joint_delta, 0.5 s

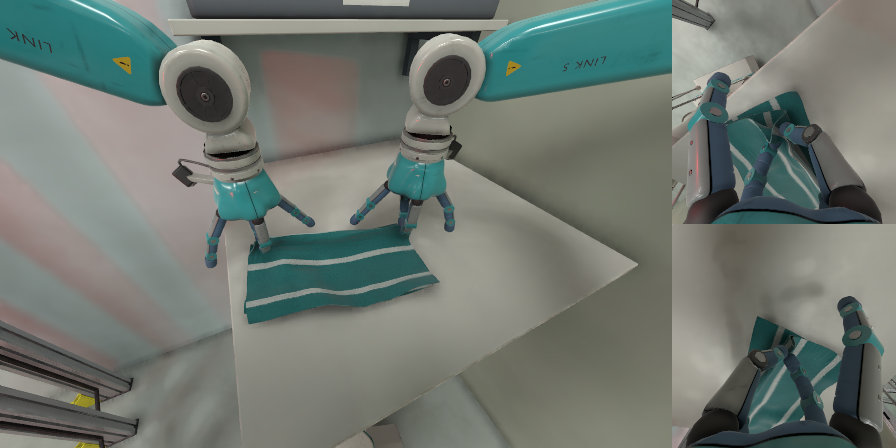R joints 64 40 -78 97 -109 78 82, 430 -153 42, 0 -1 -100, -98 20 0, 0, tips 0 -4 124, 75 0 122, 0 9 123, -83 0 119. L joints 79 30 -96 93 -100 65 106, 415 82 38, 0 0 -100, 91 42 0, 0, tips 0 3 122, 75 0 122, 0 -8 122, -85 0 118. Torso joints 498. Base. Head -6 42. Camera 160 -9 298, 74 -8 -67, -10 -99 0

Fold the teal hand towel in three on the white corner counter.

R495479496449495484472500t500528477i500500500m500463466r500500500 L487487499452502490465500t500474478i500500500m500536468r499500500 B500500500
